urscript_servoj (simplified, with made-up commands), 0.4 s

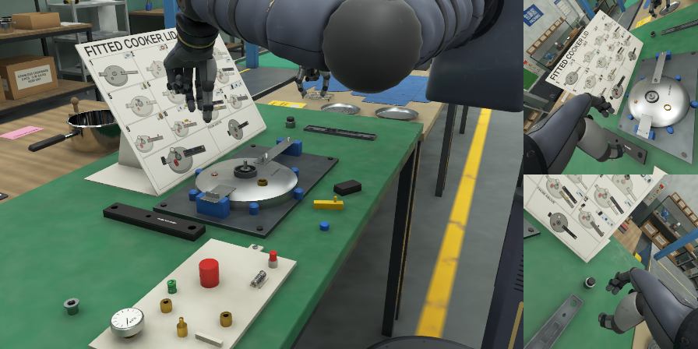R joints 79 62 -94 103 -120 47 -143, 573 -277 109, -1 0 -100, 96 26 -1, 43, tips 15 18 124, 24 76 125, 6 77 125, -10 41 66, -21 39 60. L joints 113 98 -108 117 99 -60 -15, 425 396 232, 0 0 -100, -84 55 -1, 59, tips 15 -10 124, 24 -83 125, 6 -84 125, -10 -40 66, -22 -39 59. Torso joints 756. Camera -138 1005 457, 53 -75 -39, -82 -58 -1
right: servoj([1.3772, 1.0798, -1.6343, 1.7956, -2.0917, 0.8169, -2.4909])
right: rq_move(140)
right: set_thumb([0.015, 0.018, 0.124])
right: set_index([0.024, 0.076, 0.125])
right: set_middle([0.006, 0.077, 0.125])
right: set_ring([-0.010, 0.041, 0.066])
right: set_little([-0.021, 0.039, 0.060])
left: servoj([1.9809, 1.7044, -1.8763, 2.0504, 1.7294, -1.0523, -0.2588])
left: rq_move(98)
left: set_thumb([0.015, -0.010, 0.124])
left: set_index([0.024, -0.083, 0.125])
left: set_middle([0.006, -0.084, 0.125])
left: set_ring([-0.010, -0.040, 0.066])
left: set_little([-0.022, -0.039, 0.059])
set_torso([0.756])

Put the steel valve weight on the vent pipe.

right: servoj([1.3359, 0.8779, -1.6748, 1.5801, -2.0910, 0.7107, -2.5444])
right: rq_move(132)
right: set_thumb([0.015, 0.017, 0.124])
right: set_index([0.024, 0.077, 0.125])
left: servoj([2.0207, 1.7165, -1.8335, 1.9495, 1.8494, -1.1715, -0.4496])
left: rq_move(99)
left: set_thumb([0.015, -0.009, 0.124])
left: set_middle([0.006, -0.084, 0.126])
left: set_ring([-0.010, -0.040, 0.065])
left: set_little([-0.021, -0.039, 0.059])
set_torso([0.754])
